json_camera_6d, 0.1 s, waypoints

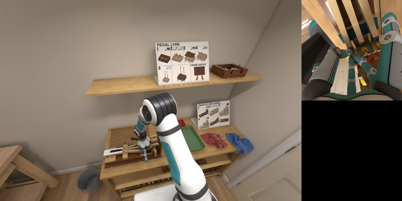R -40 401 872, 14 78 60, 91 -34 22, 10, tips 0 -12 146, 100 -32 139, 8 10 146, -8 10 147, -100 -32 140. Base. Camera 1838, 0 -81 -59
{"arm": {"position": [-0.040, 0.401, 0.872], "rotation": [-0.379, -0.521, 0.765, 0.915, -0.336, 0.225], "gripper": 0.010, "thumb": [0.000, -0.012, 0.146], "index": [0.100, -0.032, 0.139], "middle": [0.008, 0.010, 0.146], "ring": [-0.008, 0.010, 0.147], "little": [-0.100, -0.032, 0.140]}, "base": [0.000, 0.000, 0.000]}

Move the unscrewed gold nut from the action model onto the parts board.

{"arm": {"position": [-0.039, 0.401, 0.871], "rotation": [-0.403, -0.517, 0.755, 0.905, -0.346, 0.245], "gripper": 0.000, "thumb": [0.000, -0.008, 0.144], "index": [0.095, -0.030, 0.142], "middle": [0.006, 0.007, 0.145], "ring": [-0.004, 0.006, 0.144], "little": [-0.100, -0.033, 0.139]}, "base": [0.000, 0.000, 0.000]}
